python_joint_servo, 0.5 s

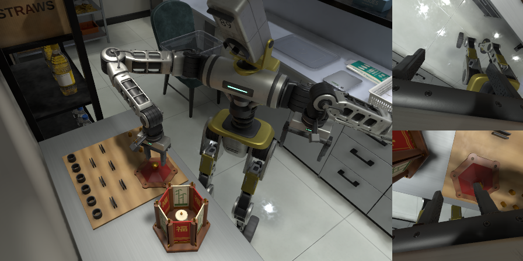R joints 104 52 -112 121 -88 76 66, 370 -192 189, 1 0 -100, 4 -100 0, 55. L joints 110 81 -70 143 125 -110 69, 220 271 354, 0 0 -100, 0 -100 0, 110. Torso joints 470. Base. Camera 925 259 1010, -65 -33 -69, -48 88 3
right.servo_j([1.813, 0.903, -1.949, 2.119, -1.542, 1.329, 1.149])
right.gripper.move(0.055)
left.servo_j([1.923, 1.415, -1.223, 2.491, 2.187, -1.922, 1.201])
left.gripper.move(0.110)
torso.move(0.470)
base.move(0.000, 0.000, 0.000)

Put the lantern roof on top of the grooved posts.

right.servo_j([1.683, 1.120, -2.126, 2.256, -1.833, 1.188, 1.138])
left.servo_j([1.922, 1.415, -1.224, 2.491, 2.185, -1.922, 1.200])
